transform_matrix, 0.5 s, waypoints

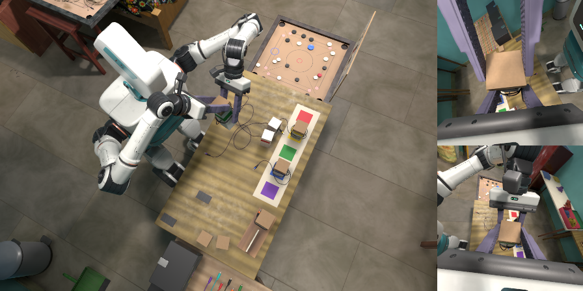R 368 109 479, 24 66 -71, 95 -3 30, 56. L 396 123 389, 26 -50 -83, -95 0 -30, 52. Base. Camera 719 -214 1416, -26 20 -95, 77 64 -7
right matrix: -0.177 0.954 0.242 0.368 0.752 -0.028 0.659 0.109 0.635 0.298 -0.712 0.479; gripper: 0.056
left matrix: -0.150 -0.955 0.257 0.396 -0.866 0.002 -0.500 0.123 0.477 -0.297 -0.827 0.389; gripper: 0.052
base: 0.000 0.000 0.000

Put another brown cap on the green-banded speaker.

right matrix: -0.177 0.954 0.243 0.372 0.752 -0.028 0.659 0.109 0.635 0.299 -0.712 0.463; gripper: 0.054
left matrix: -0.149 -0.955 0.256 0.396 -0.863 0.000 -0.505 0.123 0.482 -0.297 -0.824 0.390; gripper: 0.042
